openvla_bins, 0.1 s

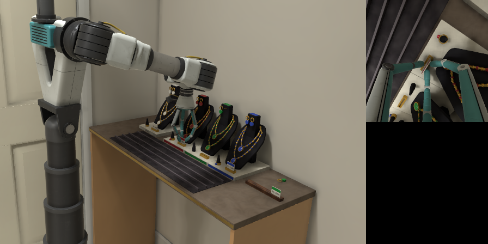R -2 76 1895, -8 95 30, 79 -12 60, 15, tips 0 -14 199, 12 7 199, -12 8 199. Base. Camera 722, 4 -95 -32

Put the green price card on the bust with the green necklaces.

129 119 125 128 128 128 23 128 128 128 128 128 128 128 128 128 128 128 128
